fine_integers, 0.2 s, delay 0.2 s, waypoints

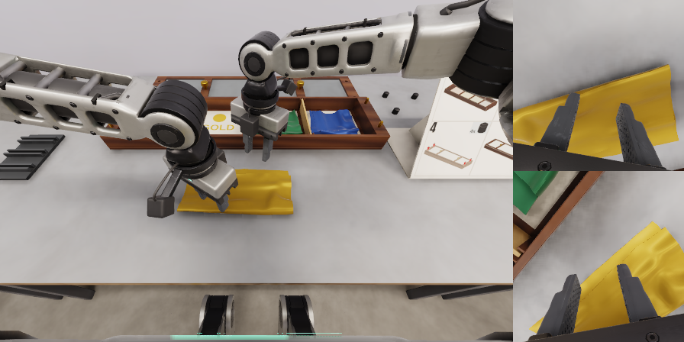R 451 -1 58, -5 3 -100, -56 -83 0, 40. L 320 87 56, 5 -3 -100, 56 83 0, 40. Base. Head 0 52. Camera 115 0 409, 62 0 -79, 0 -100 0
45074,-108,5788,-29901,9074,951,3958,32024,8667,5639,8962,29490,-228,3995,0,0,0,17,9059

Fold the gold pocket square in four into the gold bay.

44605,2115,5165,-30803,5171,1217,3958,31811,6535,5028,5070,30180,-173,3995,-4,-6,0,152,9059
